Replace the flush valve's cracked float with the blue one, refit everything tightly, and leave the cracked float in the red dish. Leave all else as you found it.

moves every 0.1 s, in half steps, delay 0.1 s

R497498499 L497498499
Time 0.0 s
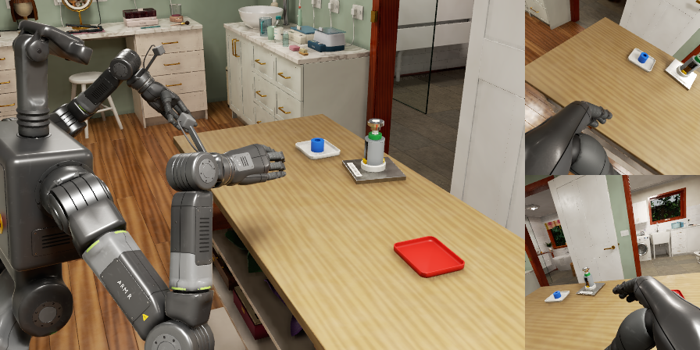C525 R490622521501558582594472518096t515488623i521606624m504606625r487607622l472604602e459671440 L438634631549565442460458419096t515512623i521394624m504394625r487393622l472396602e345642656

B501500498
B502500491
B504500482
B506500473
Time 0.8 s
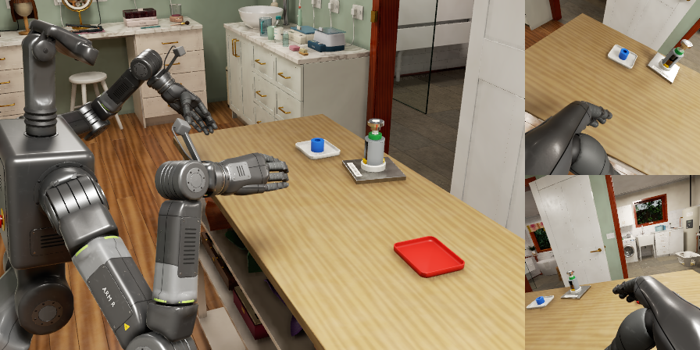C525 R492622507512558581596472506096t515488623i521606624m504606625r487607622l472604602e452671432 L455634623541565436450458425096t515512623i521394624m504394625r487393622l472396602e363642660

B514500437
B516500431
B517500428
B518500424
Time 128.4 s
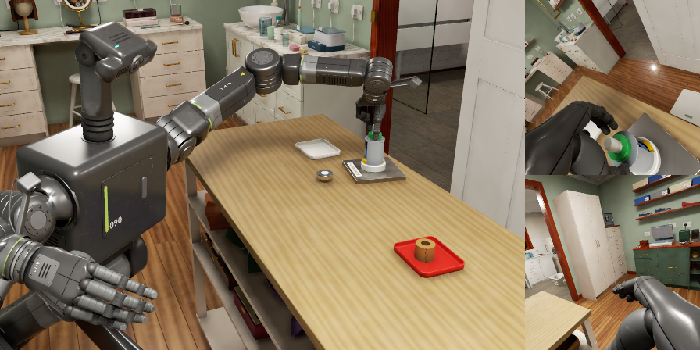C525 R450622414575558532555472421096t515488623i521606624m504606625r487607622l472604602e363671409 L577646635499600500494500400051t515487624i523420625m506420625r491460566l478461560e500596619

L497498499500438500500t500496500i500505500m500505500
L497498499500466500500t500496500i500505500m500505500
Li500505500m500505500
Lt500497500i500505500m500505500
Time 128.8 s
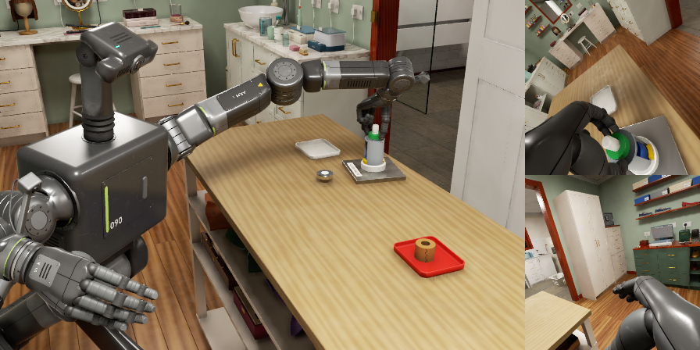C525 R450622414575558532555472421096t515488623i521606624m504606625r487607622l472604602e363671409 L578647634499600499546500411037t515480624i523428625m506428625r491460566l478461560e511600604

Lt500497500i500501500m500505500
Lt500496500m500505500
L500498500502502499500t500498500i500502500m500501500
L500498500502524499500t500492499i500506499m500503499r499499498l501500498
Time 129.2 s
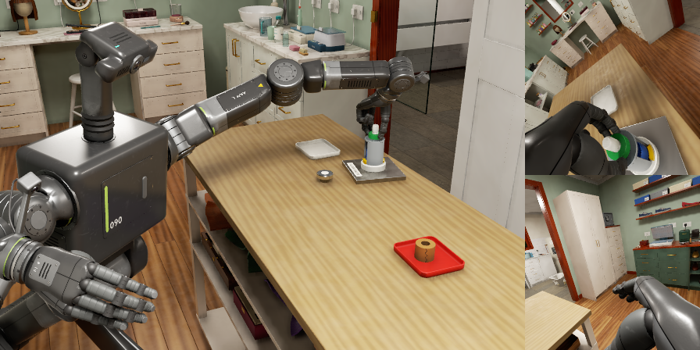C525 R450622414575558532555472421096t515488623i521606624m504606625r487607622l472604602e363671409 L578647635499600499546500411032t515478624i524430626m506432625r491460566l478461560e511600604

L498498501500552500500t501488497i499508498m500505497r500500497
L497498502498570501500t501488497m500506497l501500497
L498498501499586498500t501487497m500506498r500500497
L498496501499602498500r500500497l501500497
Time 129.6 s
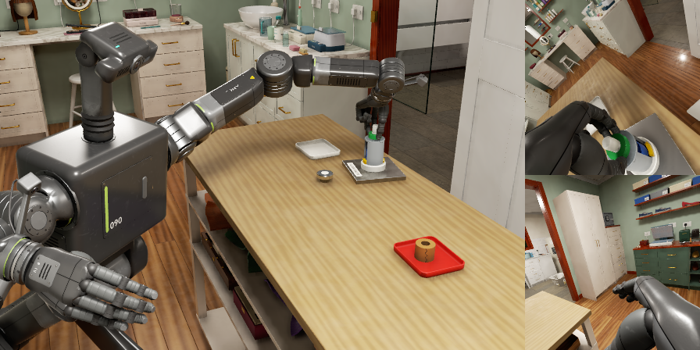C525 R450622414575558532555472421096t515488623i521606624m504606625r487607622l472604602e363671409 L578647635499600500524500403030t515477624i524432625m506432625r490460564l479461558e503596615

L497496499499610498500t501485496i499507498
L497498499500610500500t500484496m500506498r500500497l500500498
L499496498500606500500t499484496i499508498l500500498
L501496497500604500500r500500497l500500498e478658533
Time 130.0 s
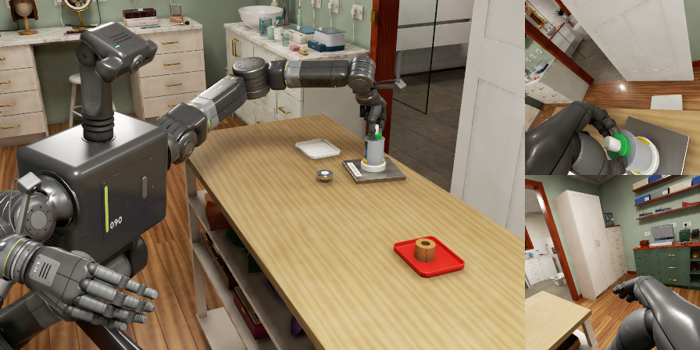C525 R450622414575558532555472421096t515488623i521606624m504606625r487607622l472604602e363671409 L577647635499600500444499417029t517476624i523432625m506433625r491460561l479461555e487607635

L501496497500604500500r500499498l500499498e496642505
L497496499500606500500
L497496499500602500500t500490498i500506499m500504499
L499496498502586499500t500498500i500501500m500501500r500501501l500501501
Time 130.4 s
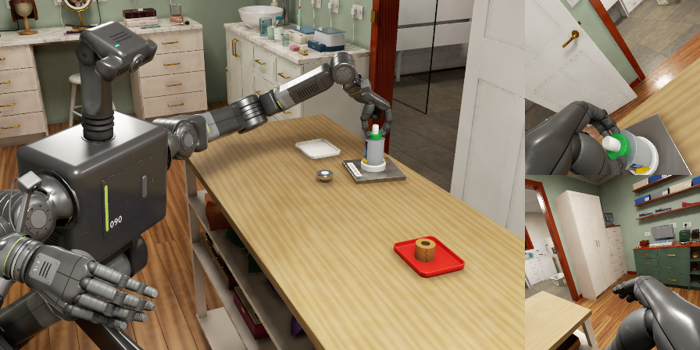C525 R450622414575558532555472421096t515488623i521606624m504606625r487607622l472604602e363671409 L578647635499600499405499469029t516476624i523432625m506433625r491460558l479460553e485633638

L498496497500570500500t500501500i500499500m500499500l500501501
L498498497500560500500t500501500i500498500m500499500
L497498499500550500500t500502500i500498500m500498500
L497496499500528500500t500502500i500498500m500498500
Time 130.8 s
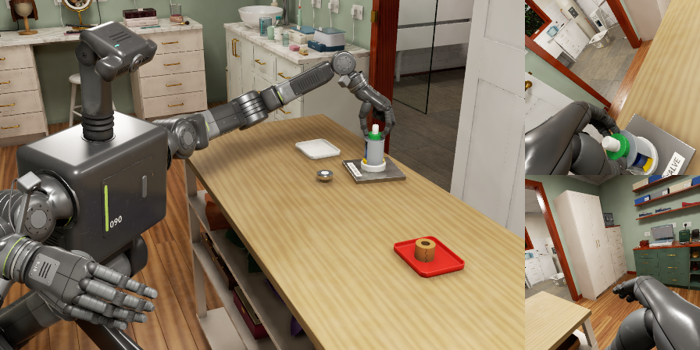C525 R450622414575558532555472421096t515488623i521606624m504606625r487607622l472604602e363671409 L578647635499600500405499532033t515478624i524430625m505431625r491461559l479461553e485627639

L497496499500498500500t500507500i500493500m500491500r500500502l500500502e501506502
L500500496500466500500t500507500i500491499m501488499l500500503e503566498
L501500497500442500500i500492500r499499504l500500503
L498500501500430500500i500497500m501496500r499499504
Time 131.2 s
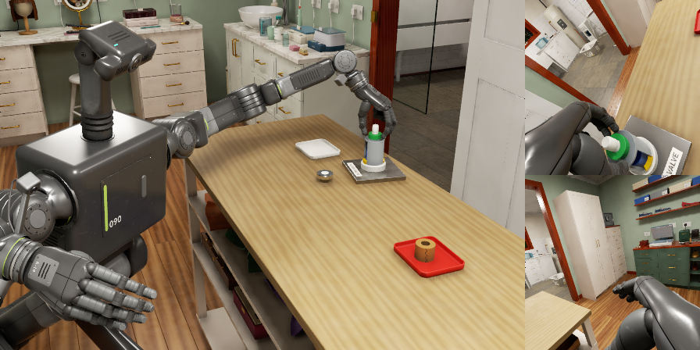C525 R450622414575558532555472421096t515488623i521606624m504606625r487607622l472604602e363671410 L578647634500600500406500534045t515483624i524423625m505423625r491461560l478461555e485626639

L499494498502416499500m500501500l500500502
L499496498501402502500r500500502
L499496498500394500500r500500502l501500502
L499498498502394499500r500500502e504392500
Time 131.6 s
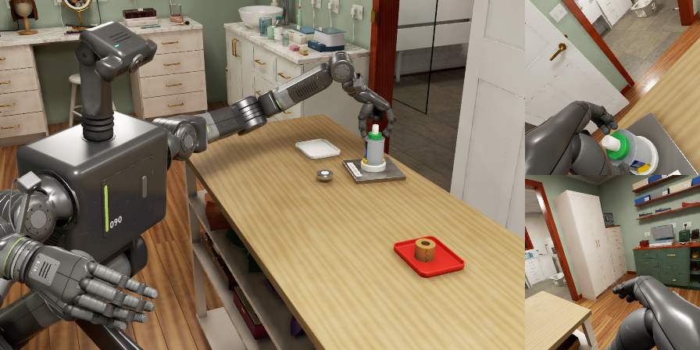C525 R450622414575558532555472421096t515488623i521606624m504606625r487607622l472604602e363671409 L578647635499600500403499475051t515486624i524420625m506420625r490460564l478461557e484632639

L499498498502392499500l501500502e521352477
L500496500500388500500l500500501
L501496497500384500500
L501498497500384500500
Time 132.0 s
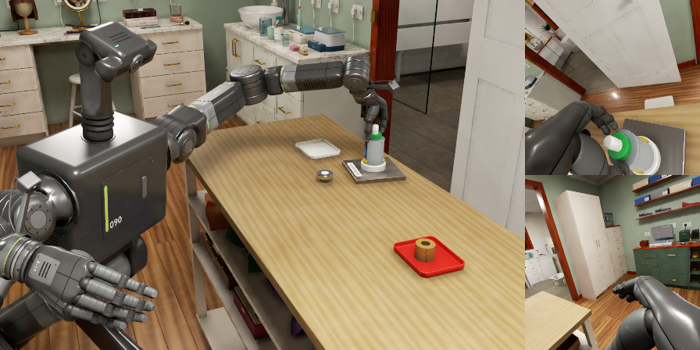C525 R450622414575558532555472421096t515488623i521606624m504606625r487607622l472604602e364671409 L577647635499600500449500414051t515486624i524420625m506420625r490460566l479461559e488606634

L502498496500396500500t500495500i500505500m500504500
L501498497500412500500
L499498498502422499500i500505500m500504500
L497498499502442499500t500496500i500505500m500504500
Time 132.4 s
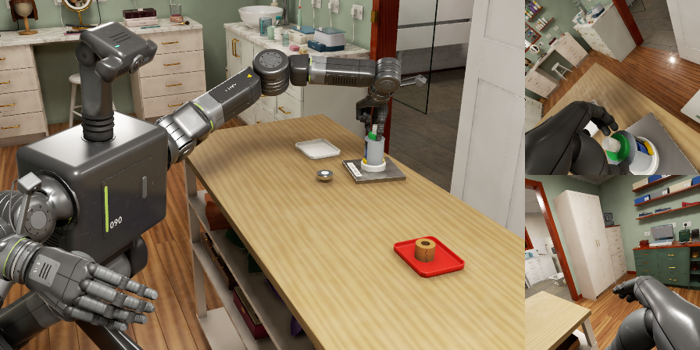C525 R450622414575558532555472421096t515488623i521606624m504606625r487607622l472604602e363671409 L578647635500600499522499402045t515483624i524424625m506423625r490460566l479461559e504596614

L497498499500472500500t500496500i500505500m500504500
Li500505500m500504500
Lt499496500i500505500m500504500
L498496501t499496500i500505500m500504500
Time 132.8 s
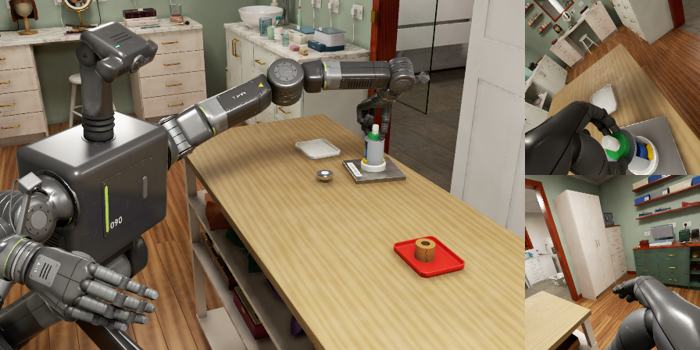C525 R450622414575558532555472421096t515488623i521606624m504606625r487607622l472604602e363671409 L578647634500600500547500412035t516479624i524429625m506427625r490460566l479461559e511600604

Li500500499m500504501
Lt500501500i500499500m500504501
Lt500496499i499504499m500501499
Lt501488498i499508499m500504498r500500498l500500498
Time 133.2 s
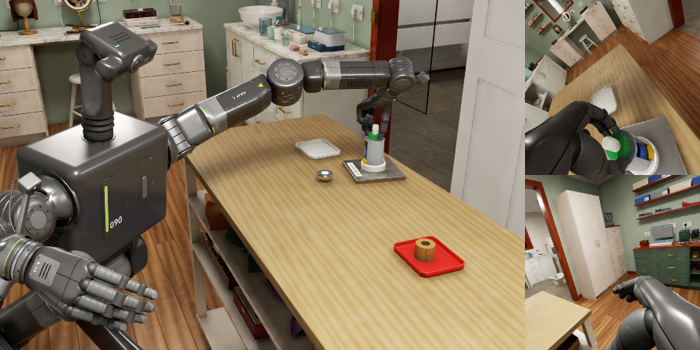C525 R450622414575558532555472421096t515488623i521606624m504606625r487607622l472604602e364671409 L578647635500600500546500411032t515477625i524430625m506431626r490460566l479461559e511600604

L498498501500516500500t501486497i499509498m500505497r500500497l501500497
L498498501500544500500t502484496i499509498m500506498
L498498501500566500500t502484496m500507498r500500497l501499497
L498496501500578500500i499509498r500500497
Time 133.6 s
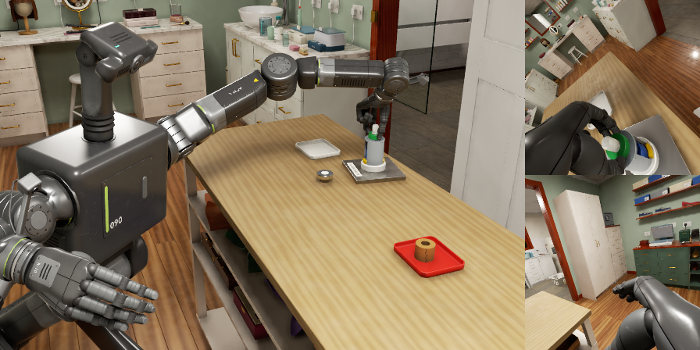C525 R450622414575558532555472421096t515488623i521606624m504606625r487607622l472604602e364671409 L578647635499600500528500404029t515476624i524432625m506432625r490460563l479461557e507597609

L498496501500578500500m500506498l501499498
L497498499499568498500r500500497l500500498
L499498498499556498500t501481495i499510498m500506498l500500498
L499498498500552500500r500499497l500500498
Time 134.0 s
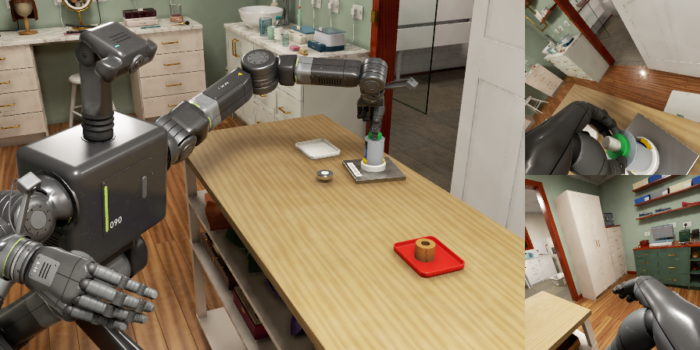C525 R450622414575558532555472421096t515488623i521606624m504606625r487607622l472604602e364671409 L578647635500600500476500403029t516476624i524432625m506432625r490460560l479460554e495598625

L499496498500552500500i499511497m500507497l500499498
L500496500500552500500t500480495r500499498
L498498501500552500500r500499498
L497496499500552500500t501479494l500499499
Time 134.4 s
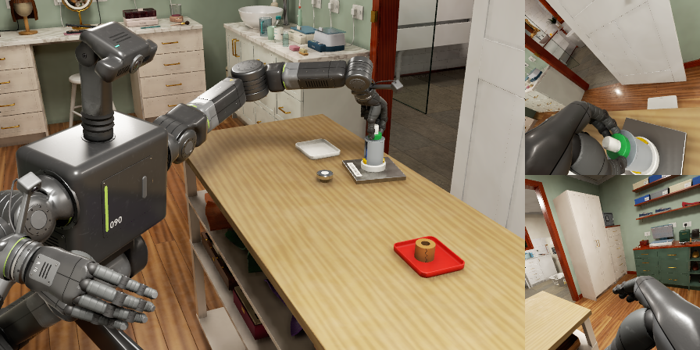C525 R450622414575558532555472421096t515488623i521606624m504606625r487607622l472604602e364671409 L578647635500600500442500419029t515476624i524432625m506433625r490459557l478459552e488606635

L499496498500552500500t501478493i498512497m500508497r500499499
L499496498500552500500r499499499
L499496498500554500500
L499496498500554500500t501478494
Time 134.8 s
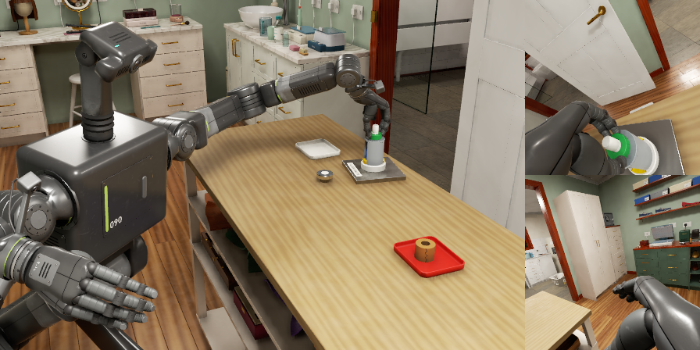C525 R450622414575558532555472421096t515488623i521606624m504606625r487607622l472604602e364671409 L578647635500600500416499446028t515476624i524432626m506432625r490458556l478458551e485623639

L499496498500552500500
L499496498500552500500
L499496498500554500500
L499496498500554500500
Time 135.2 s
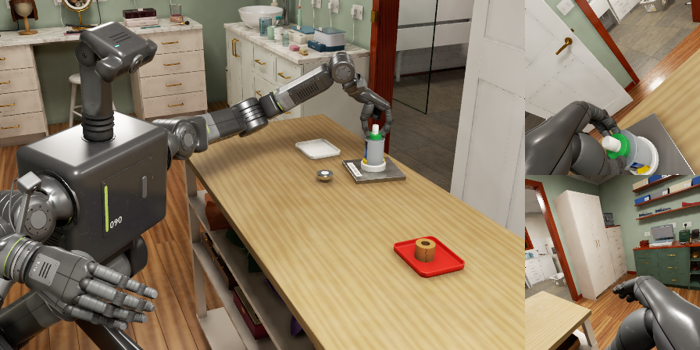C525 R450622414575558532555472421096t515488623i521606624m504606625r487607622l472604602e364671409 L578647635500600500403499477028t515476624i524432626m506432625r490458556l478458551e485634638

L499496498502552499500
L498496497502552499500
L498496497500552500500
L498496497500550500500
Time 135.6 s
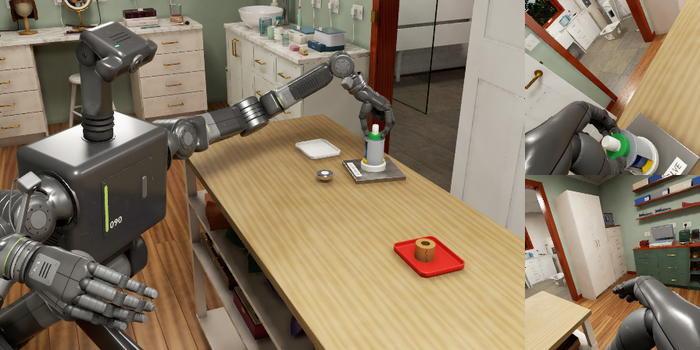C525 R450622414575558532555472421096t515488623i521606624m504606625r487607622l472604602e364671409 L578647635500600500401500515028t515476624i524432626m506432625r490458556l478458551e486633638

L496498498500548500500
L496498500500546500500e490394504
L496496500500544500500
L499496498500548500500t501480494i498515496r500499500
